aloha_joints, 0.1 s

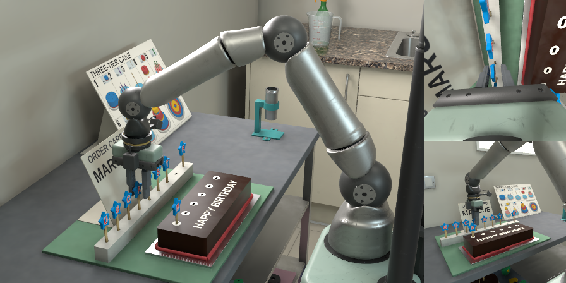R joints -7 26 10 96 -5 59 -71, 550 132 970, 0 0 -100, -100 0 0, 26. Torso joints 473. Camera -115 1374 1688, 33 -86 -39, -93 -36 0
[-0.123, 0.456, 0.172, 1.667, -0.090, 1.026, -1.245, 0.24, 0.473]

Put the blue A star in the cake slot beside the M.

[-0.124, 0.456, 0.172, 1.667, -0.089, 1.026, -1.244, 0.07, 0.473]
